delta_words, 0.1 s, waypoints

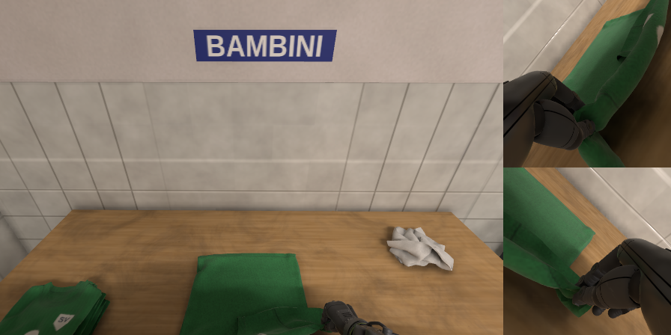R 192 656 332, -9 98 20, -14 -21 97, 0, tips 14 37 105, 19 46 107, 3 39 106, -11 38 102, -23 40 92. L -196 624 228, 8 98 19, -43 21 -88, 0, tips 11 -44 100, 15 -50 106, 3 -46 104, -11 -42 102, -23 -44 92. Base. Head 0 30. Camera 1512, 0 50 87, 100 0 0

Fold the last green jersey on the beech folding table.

R down 20 near 27 tipnear 3t504536480i497476488m502490493r500501500l500500500 L down 45 near 32 tipnear 4 ccw 4t505481488i502519492m501506498r500500500 B500500500 E497500
